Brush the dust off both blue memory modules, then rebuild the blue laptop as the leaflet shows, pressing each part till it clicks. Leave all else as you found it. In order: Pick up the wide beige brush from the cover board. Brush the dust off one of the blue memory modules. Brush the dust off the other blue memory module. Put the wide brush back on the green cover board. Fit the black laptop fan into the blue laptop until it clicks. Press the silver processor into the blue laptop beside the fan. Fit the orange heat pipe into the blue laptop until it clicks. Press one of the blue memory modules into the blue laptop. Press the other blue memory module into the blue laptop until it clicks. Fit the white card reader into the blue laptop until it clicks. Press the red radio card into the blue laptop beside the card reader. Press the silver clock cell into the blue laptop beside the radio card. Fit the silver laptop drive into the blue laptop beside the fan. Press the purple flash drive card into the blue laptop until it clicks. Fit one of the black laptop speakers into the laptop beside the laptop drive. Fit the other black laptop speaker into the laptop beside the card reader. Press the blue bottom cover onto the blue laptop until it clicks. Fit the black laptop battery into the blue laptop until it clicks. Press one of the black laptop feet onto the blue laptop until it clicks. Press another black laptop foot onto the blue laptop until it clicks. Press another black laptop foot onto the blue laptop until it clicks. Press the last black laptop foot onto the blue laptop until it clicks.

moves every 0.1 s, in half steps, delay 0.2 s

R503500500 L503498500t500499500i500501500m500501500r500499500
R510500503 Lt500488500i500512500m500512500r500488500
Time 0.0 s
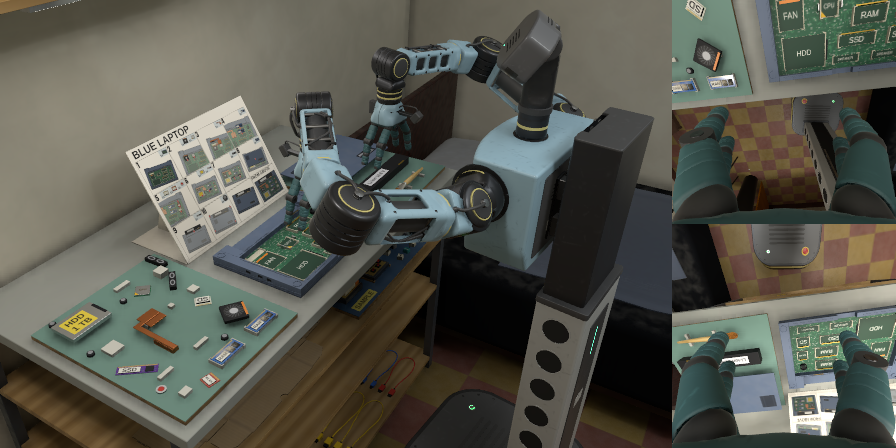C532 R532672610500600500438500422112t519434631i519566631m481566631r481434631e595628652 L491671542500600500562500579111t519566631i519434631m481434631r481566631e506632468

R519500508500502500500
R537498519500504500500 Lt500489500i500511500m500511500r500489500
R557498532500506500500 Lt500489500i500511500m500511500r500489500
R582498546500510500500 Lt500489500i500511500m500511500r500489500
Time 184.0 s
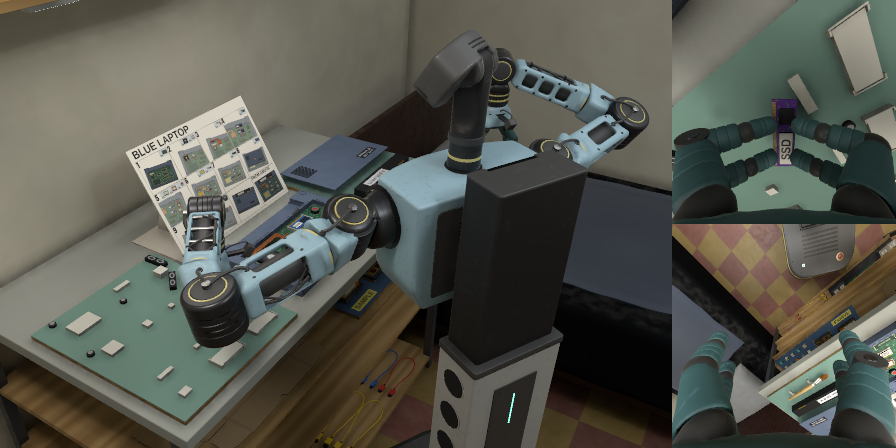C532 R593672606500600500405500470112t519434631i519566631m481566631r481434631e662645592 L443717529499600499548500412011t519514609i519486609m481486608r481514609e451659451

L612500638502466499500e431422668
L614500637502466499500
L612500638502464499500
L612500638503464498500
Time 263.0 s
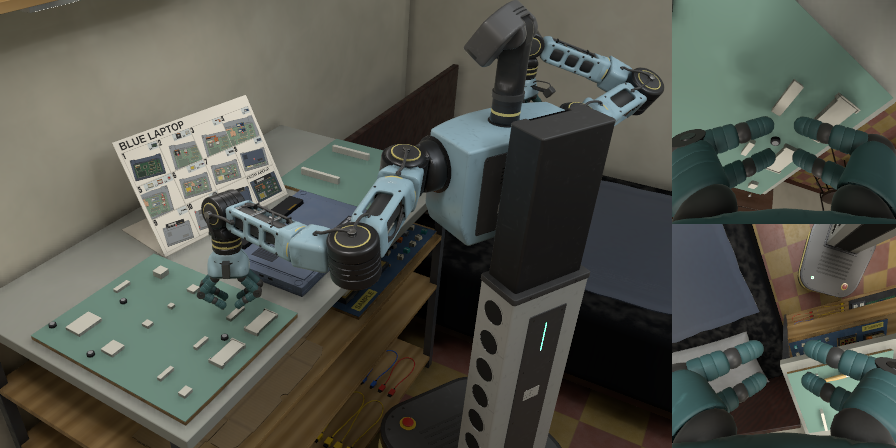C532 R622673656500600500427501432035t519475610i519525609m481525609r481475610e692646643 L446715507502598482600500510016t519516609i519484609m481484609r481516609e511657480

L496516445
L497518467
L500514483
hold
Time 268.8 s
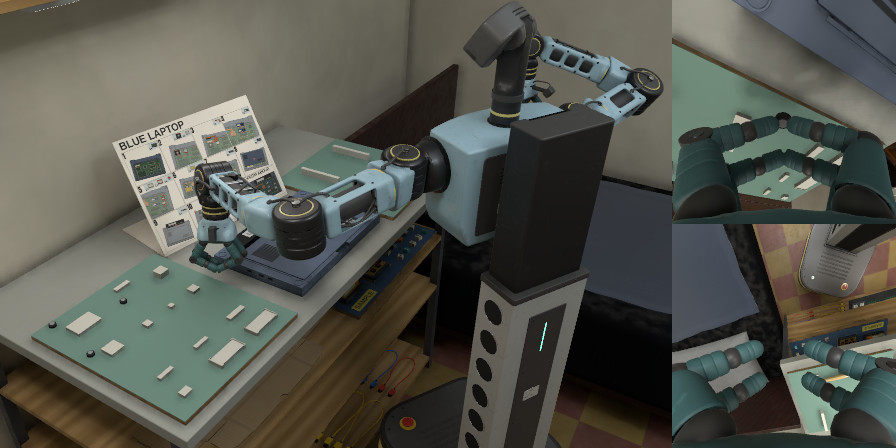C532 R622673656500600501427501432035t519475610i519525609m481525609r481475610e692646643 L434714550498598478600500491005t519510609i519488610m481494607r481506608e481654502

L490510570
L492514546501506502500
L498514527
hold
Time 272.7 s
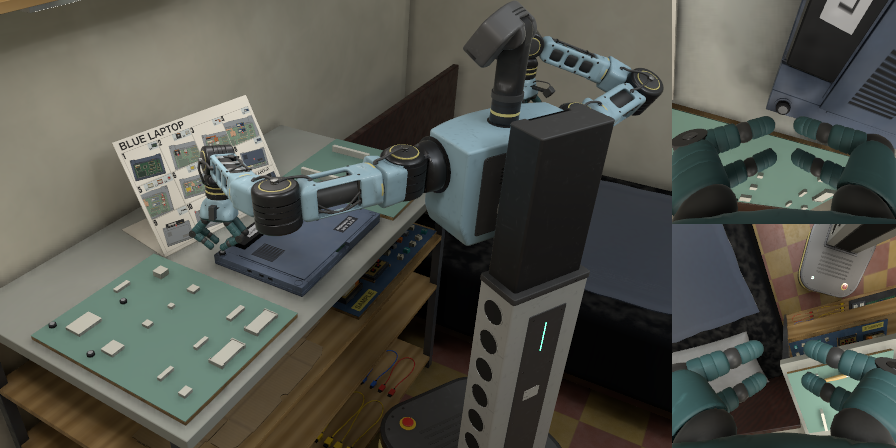C532 R622673656500600500427501432035t519475610i519525609m481525609r481475610e692646643 L432715567496598480598501482015t519516609i519485609m481485609r481515609e474653513

hold
L503498498 B498502499
B493509494
L502498496 B487519488
B480529482
B473538477
B467545472
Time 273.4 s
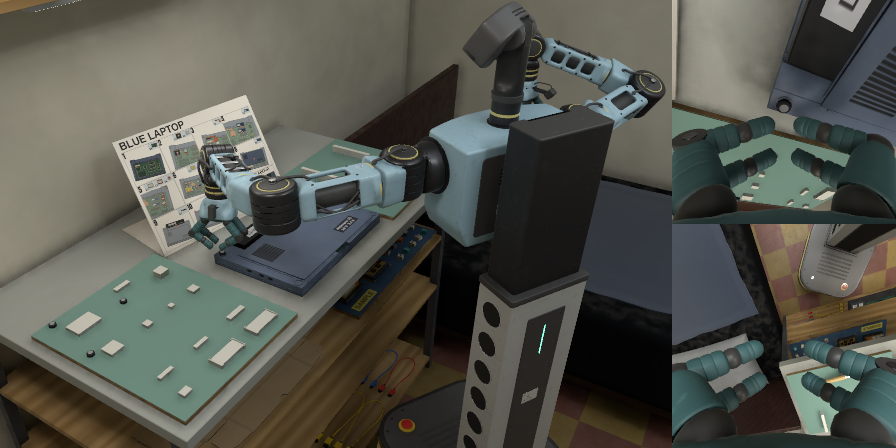C532 R622674649500600500425500434035t519475610i519525609m481525609r481475610e691646633 L429714565495598479598501479015t519516609i519485609m481485609r481515609e469653509

B464551469
B462555467
B461557466
B461556465
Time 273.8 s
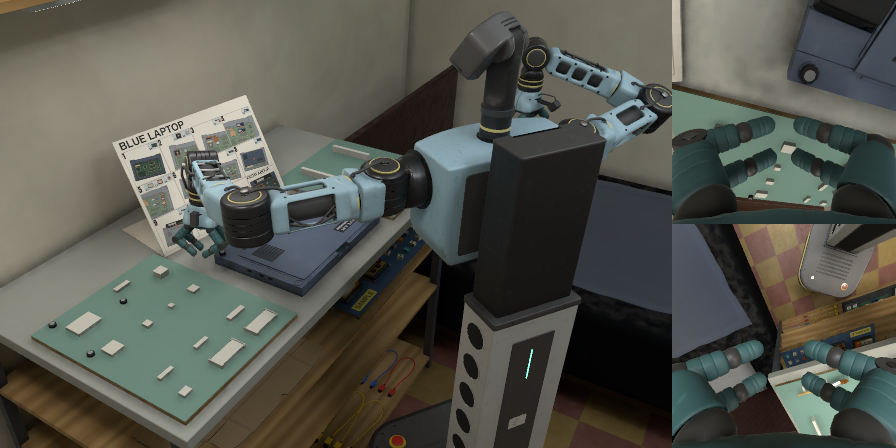C532 R619673624500600500419500441035t519475610i519525609m481525609r481475610e686646603 L419714556493598480596501471015t519516609i519485609m481485609r481515609e454653498

B462553467
B465549469
L503498500 B469543473
B475536478
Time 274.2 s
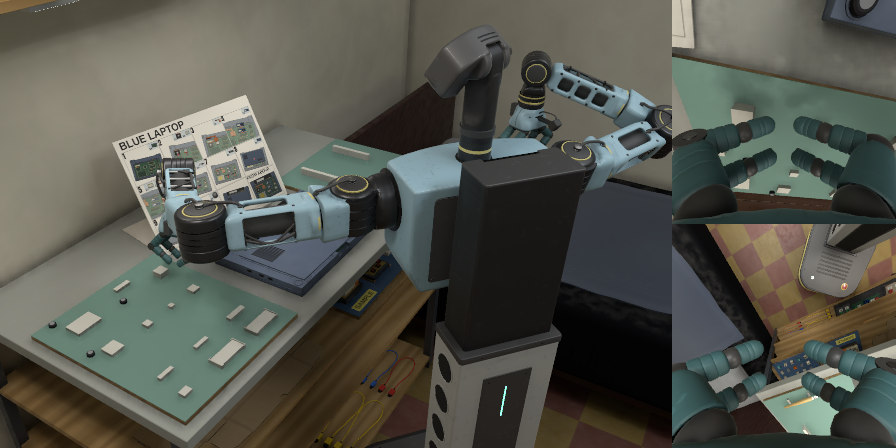C532 R612673600501600501415501448035t519475610i519525609m481525609r481475610e678646570 L408715550492598481593501463015t519516609i519485609m481485609r481515609e437653488

B481526484
B488516490
hold
hold
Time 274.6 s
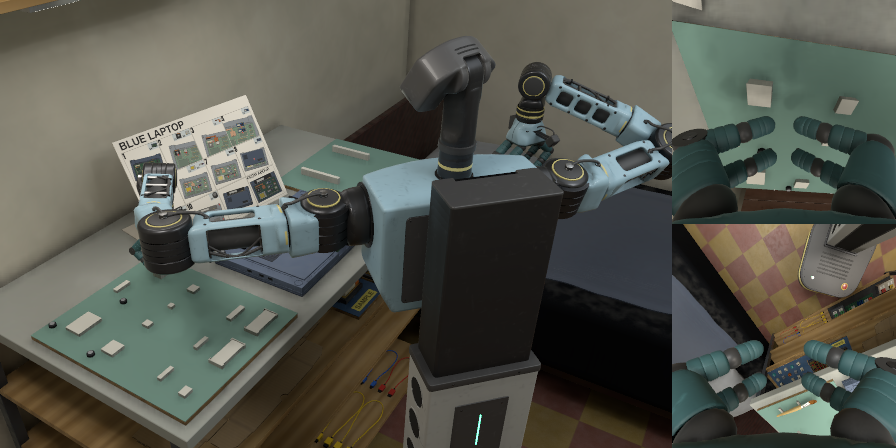C532 R607673583501600501412501453035t519475610i519525609m481525609r481475610e672646553 L400715545491598482590501457015t519516609i519485609m481485609r481515609e427653483

hold
hold
hold
hold
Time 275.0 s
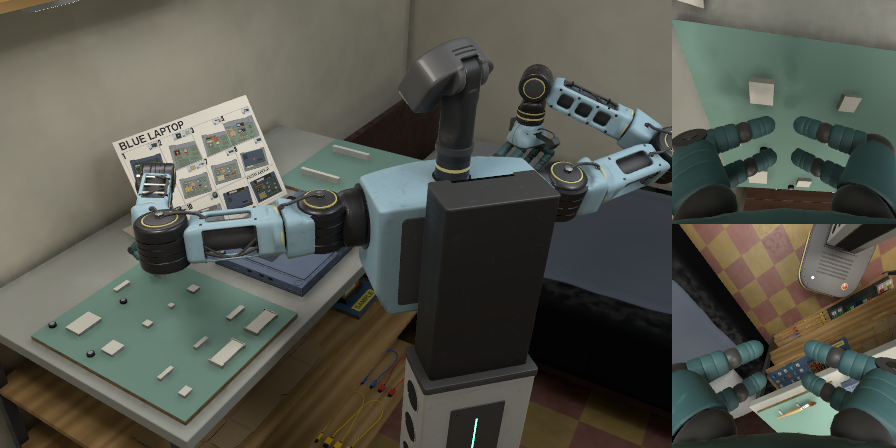C532 R608674584500600500412500453035t519475610i519525609m481525609r481475610e672646553 L401714546490598481590501457015t519516609i519485609m481485609r481515609e427653483

hold
hold
L502498499i500499500m500498500r500501500
L496498491498496501500
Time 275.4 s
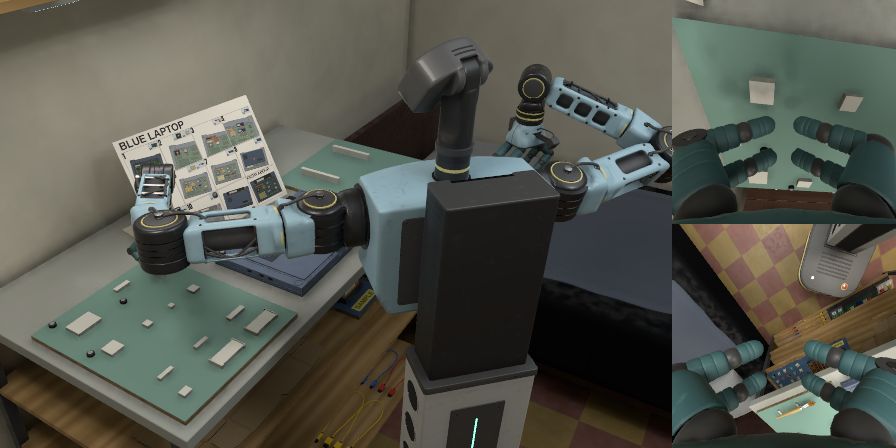C532 R608673583500600500412501453035t519475610i519525609m481525609r481475610e672646553 L400715546490598481590501457015t519516609i519485609m481485609r481515609e427653483

L487498482496492501500
L475498467491486504500
L462500453488482504500
L449500436485480506500
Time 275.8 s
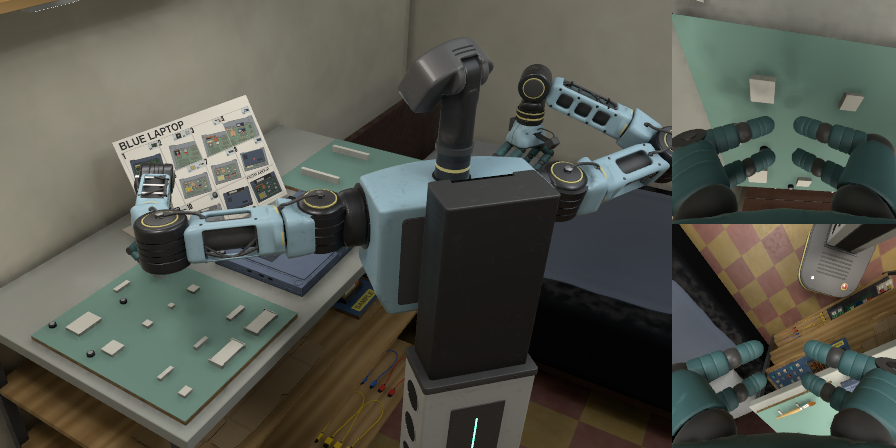C532 R608673583500600500412501453035t519475610i519525609m481525609r481475610e672646553 L399714544491597479592500460016t519516609i519484609m481484609r481516609e427653483

L439500426484478505500
L436500423484476505500
L440502427484476505500
L447506437485480504500
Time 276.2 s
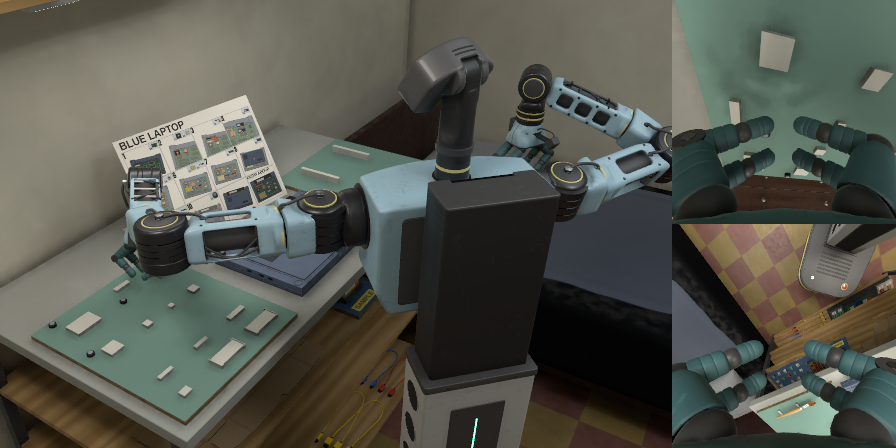C532 R608673583500600500412501453035t519475610i519525609m481525609r481475610e672646553 L392715535491596472595500469016t519516609i519484609m481483609r481516609e428653481

L459508449488484504500
L472512463
L483514478
hold
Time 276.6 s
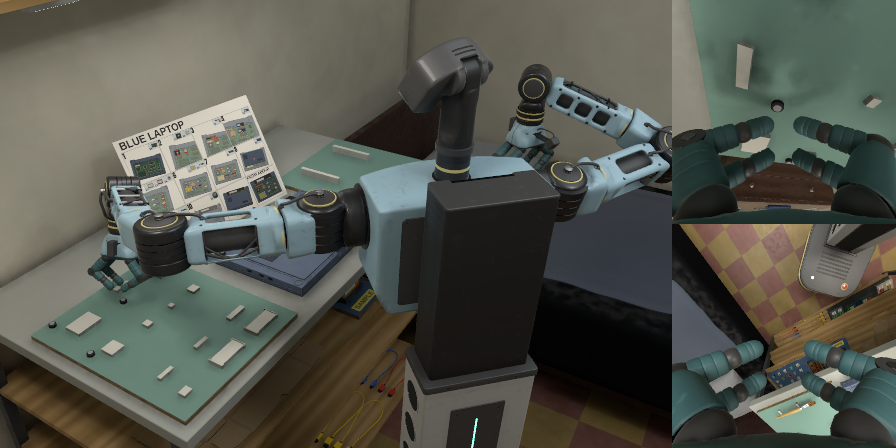C532 R608673583500600500412501453035t519475610i519525609m481525609r481475610e672646553 L384716526493593464598500479016t519516609i519484609m481483609r481516609e428653481

hold
L500502497
hold
hold
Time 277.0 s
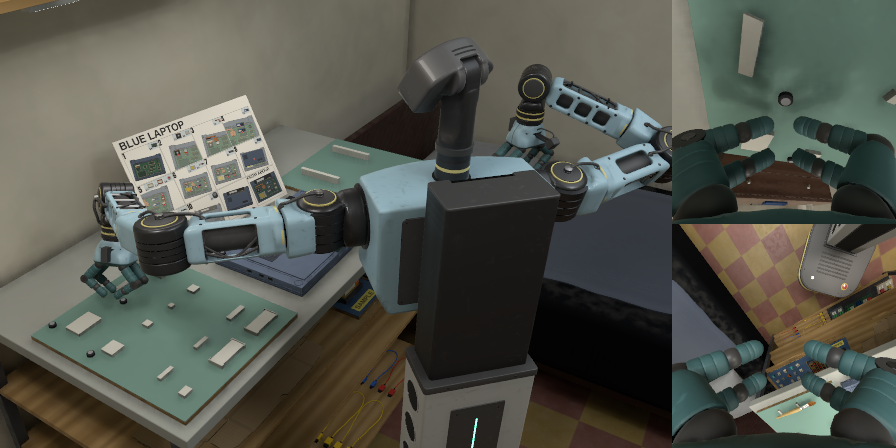C532 R608673583500600500412501453035t519475610i519525609m481525609r481475610e672646553 L382717524493593463598500481016t519516609i519484609m481483609r481516609e428653482

hold
L504504502
L506512505
L506522505
L506528505
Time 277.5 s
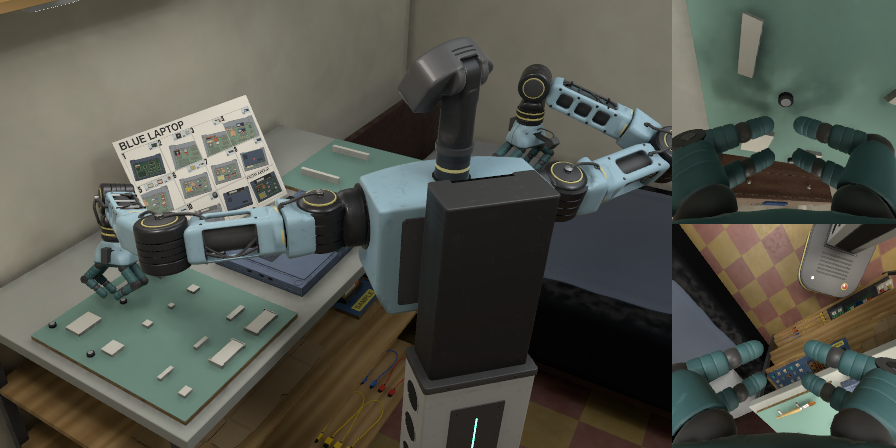C532 R608673583500600500412501453035t519475610i519525609m481525609r481475610e672646553 L382718524493593463598500481016t519516609i519484609m481483609r481516609e427653482

L504528502
L503522500
L502514499
hold
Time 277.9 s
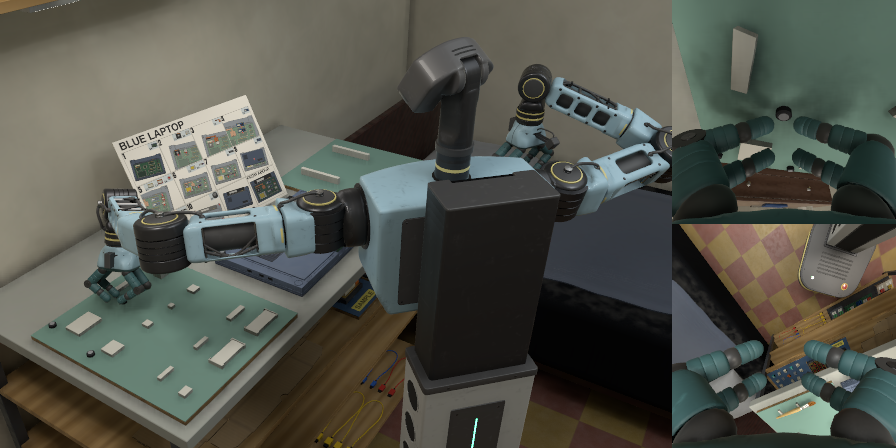C532 R608673583500600500412501453035t519475610i519525609m481525609r481475610e672646553 L383722525493593463598500481016t519516609i519484609m481483609r481516609e427653483

hold
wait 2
Lt500495500i500505500m500505500r500495500
hold
Lt500495500i500505500r500495500
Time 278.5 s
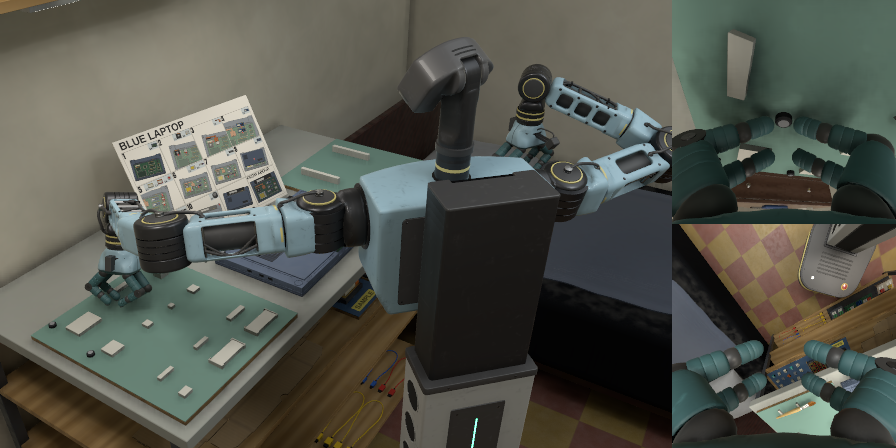C532 R608673583500600500412501453035t519475610i519525609m481525609r481475610e672646553 L383723525493593463598500481015t519516609i519484609m481483609r481516609e427653483

Lt500495500i500505500m500505500r500495500
Lt500500499i500500499m500505500r500495500
Lt500501499i500499499m500505500r500495500
Lm500505500r500495500
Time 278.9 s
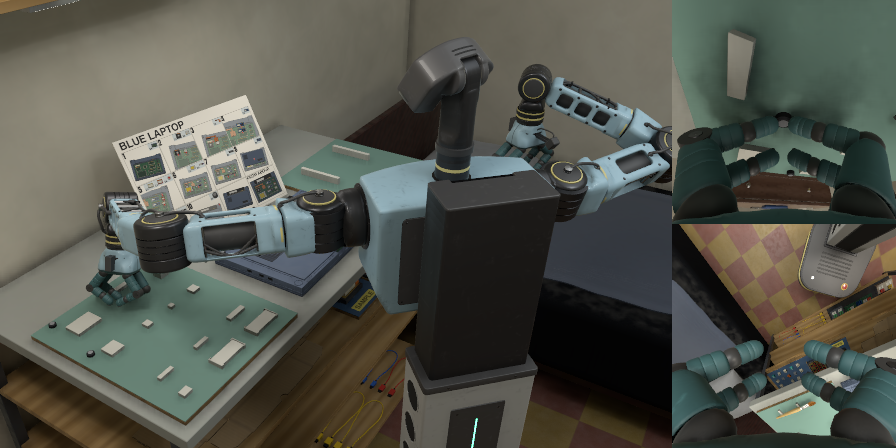C532 R608673583500600500412501453035t519475610i519525609m481525609r481475610e672646553 L383723525492593463598500481006t519510610i519488610m481489609r481510609e427653483

Lt500499500i500501499m500501500r500500499
Lt500497499i500505498m500502498r500498498
Lt500496498i500505497m500502497r500497497
Lm500503497
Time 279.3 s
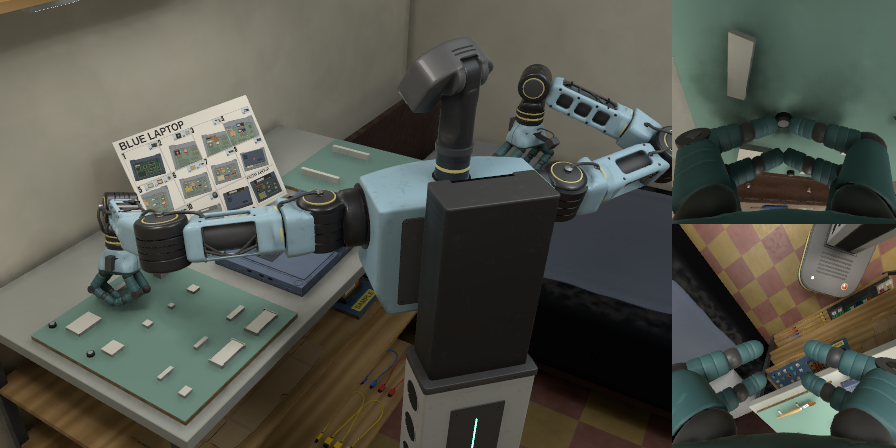C532 R608673583500600500412501453035t519475610i519525609m481525609r481475610e672646553 L383723525493593463598500481007t519511609i519487609m481493609r481507609e427653483

Li500505498
Lt500497498i500505497m500503498r500496497
Lt500496498i500506497m500504498
Lt500496497m500504497r500495497
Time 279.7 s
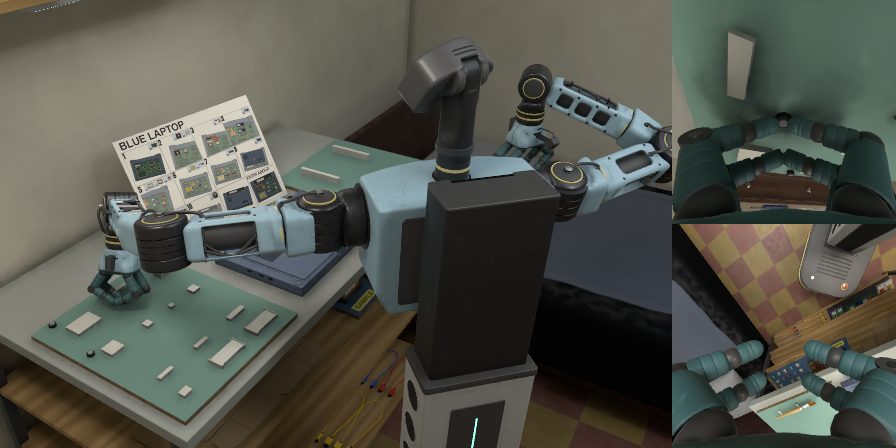C532 R608673583500600500412501453035t519475610i519525609m481525609r481475610e672646553 L383723525492593463598500481006t519510609i519488609m481493608r481506608e427653483

Lt500495497i500507496m500505497
Li500508495m500506496r500494496
L502492499
L502482499
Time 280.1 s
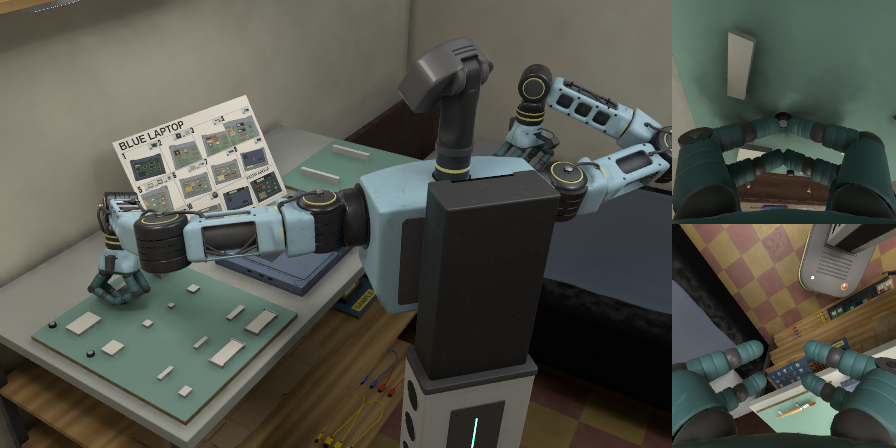C532 R608673583500600500412501453035t519475610i519525609m481525609r481475610e672646553 L383723525492593463598500481005t519510609i519488609m481494608r481505608e427653483

L510466500
L530450503
L563446507
L602452513
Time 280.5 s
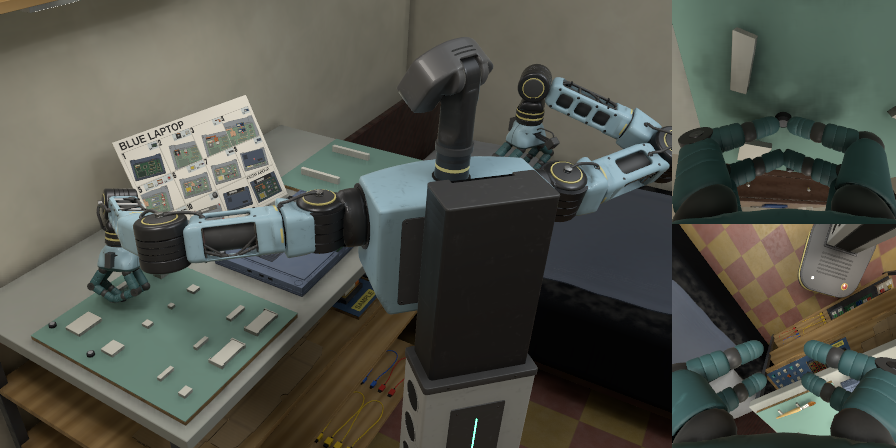C532 R607673583501600500412501453035t519475610i519525609m481525609r481475610e672646553 L384720525493593463598500481005t519510609i519488609m481494608r481505608e427653482

L636468517e513502465
L660482522e511504472
L674490524499498498500e507506482
L681496524e501504494
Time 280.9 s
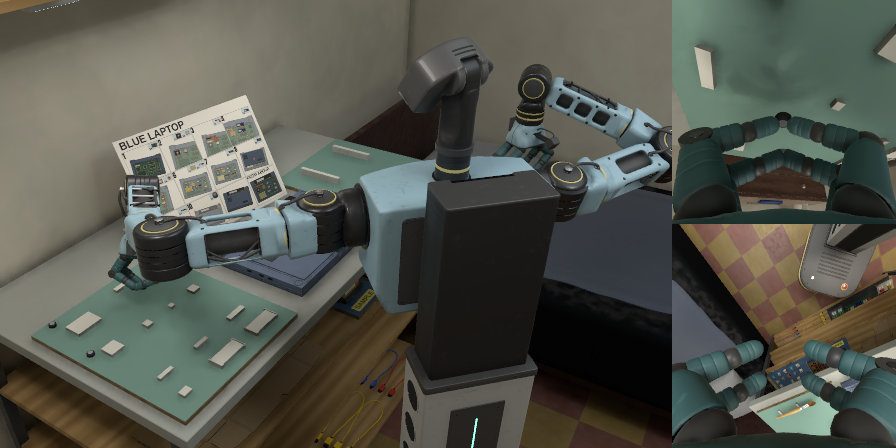C532 R608673583501600500412501453035t519475610i519525609m481525609r481475610e672646553 L404714528491593464598501480005t519510609i519488609m481494608r481505608e429652476

L684498524
L683500522500496497500
L683500522
L683500522
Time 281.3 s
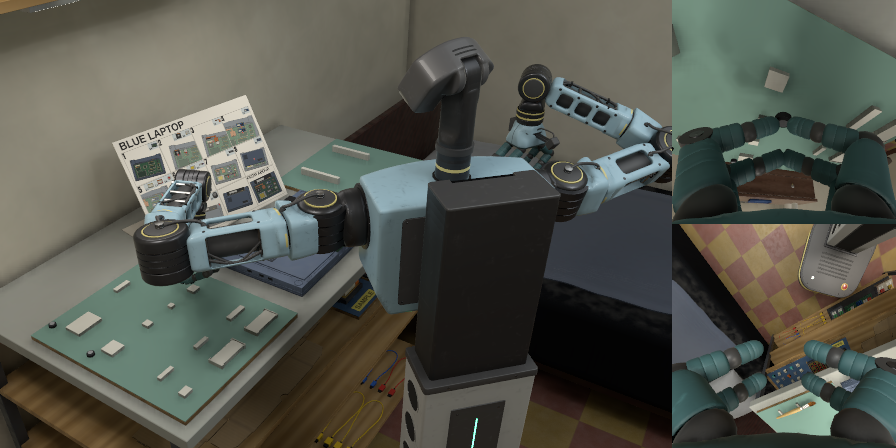C532 R608673583501600500412501453035t519475610i519525609m481525609r481475610e672646553 L427713532491593463598502481005t519510609i519488609m481494608r481505608e429653476

L680500522
L670500519
L656502517
L639502515
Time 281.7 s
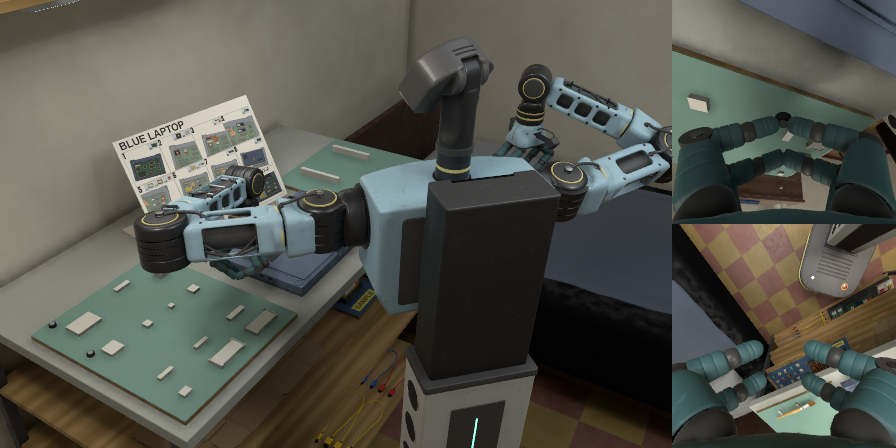C532 R608673583501600500412501453035t519475610i519525609m481525609r481475610e672646553 L457713536492593463598502482005t519510609i519488609m481494608r481505608e426653487

L618504513e498498600
L598508511e503498590
L573512507500498497500e506496571
L550516503
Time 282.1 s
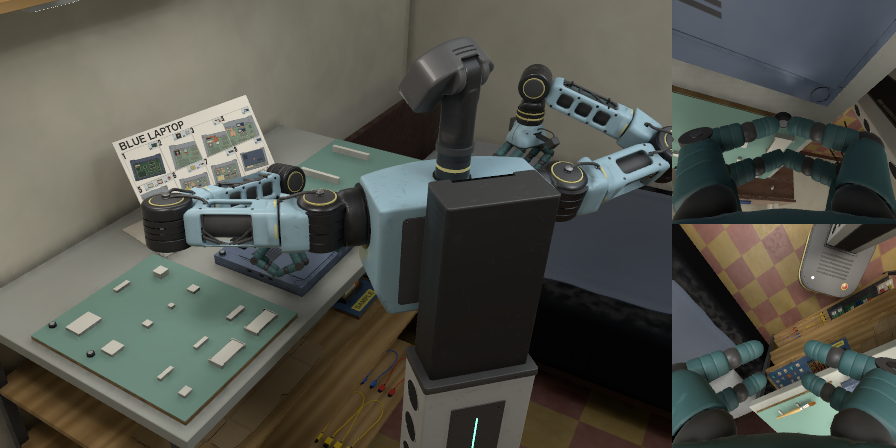C532 R608673584500600500412501453035t519475610i519525609m481525609r481475610e672646553 L473714538492593463598501482005t519510609i519488609m481494608r481505608e426653503

L528514501
L514510499
hold
hold
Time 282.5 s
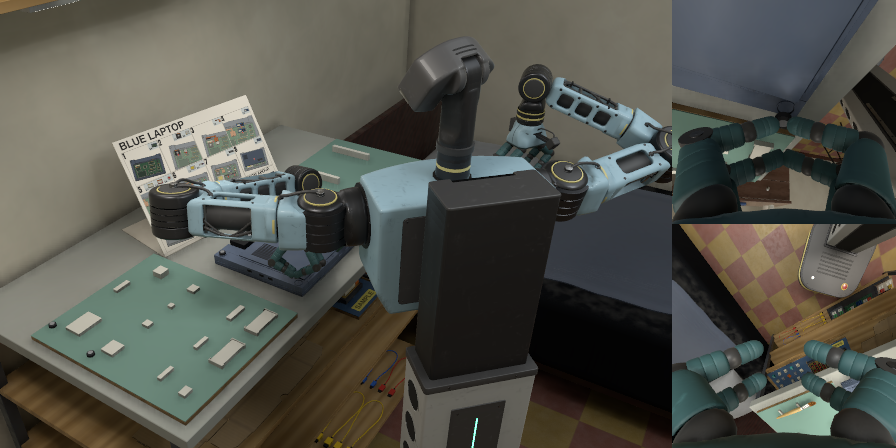C532 R608673583500600500412501453035t519475610i519525609m481525609r481475610e672646553 L479716539493593463598501482005t519510609i519488609m481494608r481505608e427653509

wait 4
L500502497
L500506497
L499512496
L499514496
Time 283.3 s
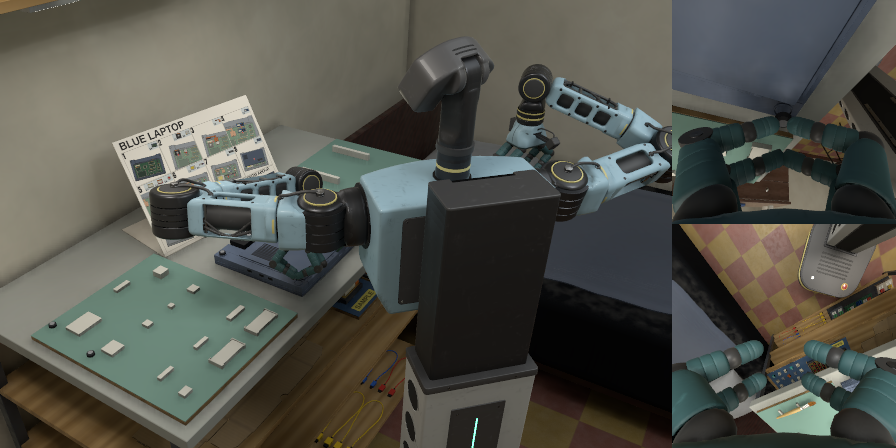C532 R608673583500600500412500453035t519475610i519525609m481525609r481475610e672646553 L479717539493593463598500482005t519510609i519488609m481494608r481505608e427653509

L500516497
L500516497
L499516498
L499512498
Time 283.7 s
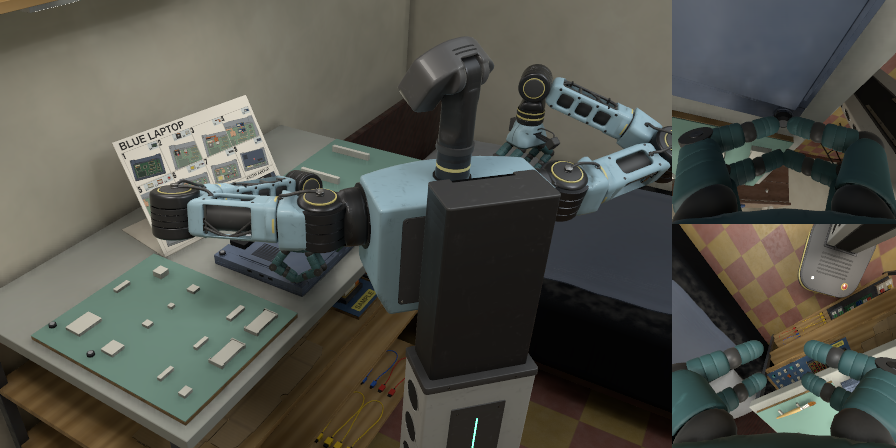C532 R608673583500600500412500453035t519475610i519525609m481525609r481475610e672646553 L479719539493593463598500483005t519510609i519488609m481494608r481505608e427654509

hold
hold
hold
L500510497
